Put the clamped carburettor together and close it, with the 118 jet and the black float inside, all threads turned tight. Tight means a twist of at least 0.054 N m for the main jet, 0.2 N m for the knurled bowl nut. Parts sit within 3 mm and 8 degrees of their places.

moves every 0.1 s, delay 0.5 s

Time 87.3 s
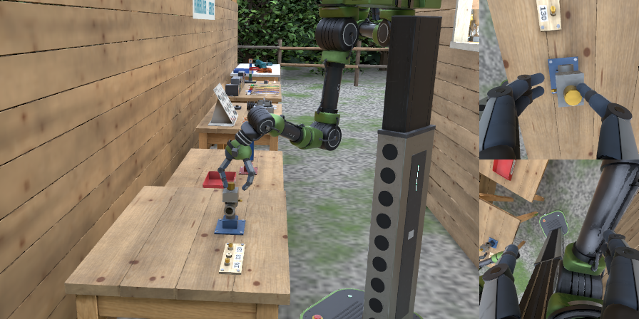C515 R640488827496600502586503551126t500425646i512574647m488574647e645500887 L499630651495598481403499525052t500538646i512469646m488469647e582600711

L476500504t500485498
L461500490t500498500
L472500471t500505501
L492500461t500508501
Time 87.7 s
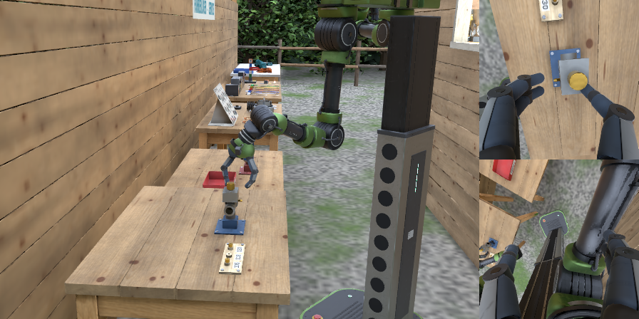C515 R639488828496600501586503551126t500425646i512574647m488574647e645500887 L503630658494598482403499526055t500541646i512469646m488469647e588600716

L510500472t500506501
L516499491t500502500
L514499509
L509499517
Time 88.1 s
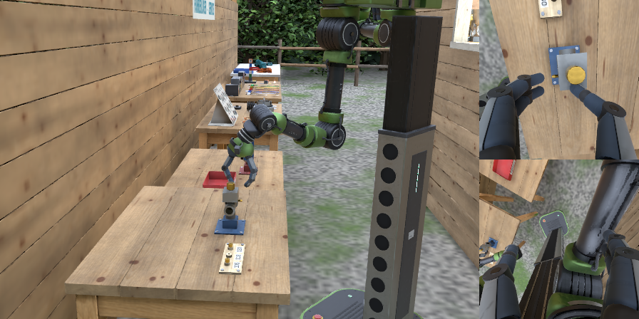C515 R640488827496600501586503551126t500425646i512574647m488574647e645501887 L498630658495598482403500526040t500526645i512469646m488469647e582600711

L509500519
L513500519t500494499
L521500512t500490499
L524500507t500488499
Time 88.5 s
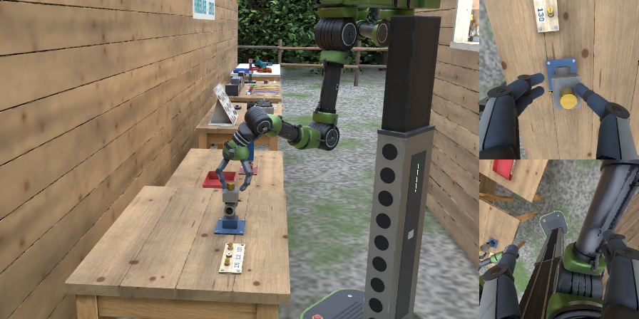C515 R639488827496600501586503551126t500425646i512574647m488574647e645500887 L498630650495598482403500525046t500532646i512469646m488469647e581599709

L515500510t500485499
L500500514t500483498
L478499508t500485498
L463500498t500498500
